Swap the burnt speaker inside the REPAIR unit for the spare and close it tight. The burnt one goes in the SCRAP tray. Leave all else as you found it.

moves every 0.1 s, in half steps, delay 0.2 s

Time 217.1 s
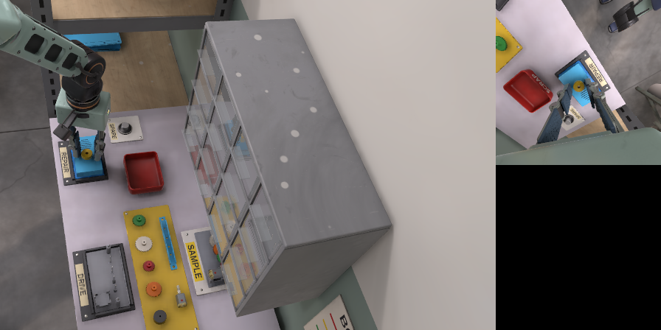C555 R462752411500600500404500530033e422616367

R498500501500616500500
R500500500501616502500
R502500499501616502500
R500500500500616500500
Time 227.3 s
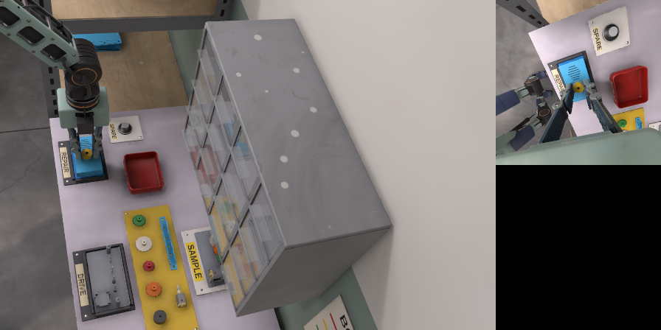C555 R461752411500600499590500544023e409615386

R503500501499384498500
R503500501499384498500
R503500501500384500500
R503500501500384500500
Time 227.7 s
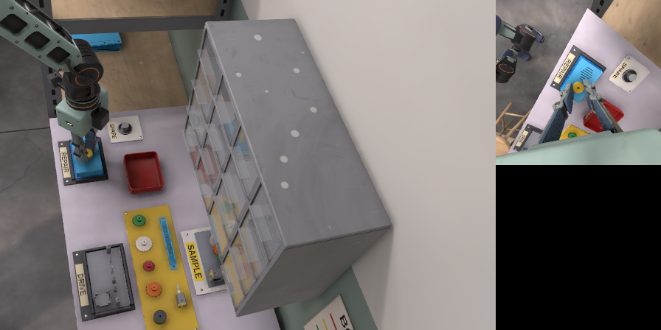C555 R461752411500600499532501595023e413615381

R503502501500384500500
R503502501499384498500
R504502503499384498500
R504502503500384500500
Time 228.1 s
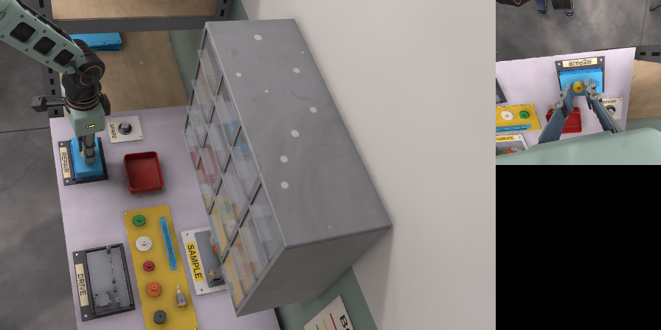C555 R461751411500600500438500578023e420615371

R502500504500384500500
R502502504501386497500
R501502502501384497500
R501502502500382500500e529518459
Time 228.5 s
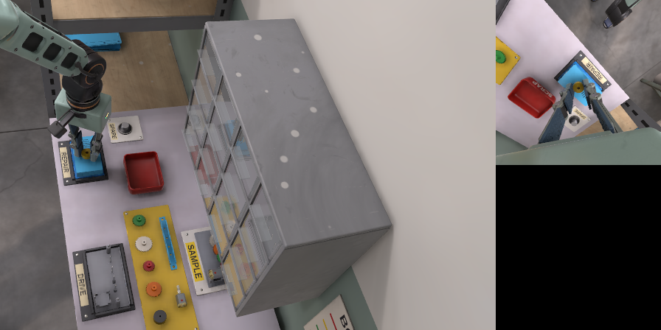C555 R461751411499600499401500511023e424616365

R501502502500384500500
R501502502500386500500
R500502500499384498500
R500502500500384500500
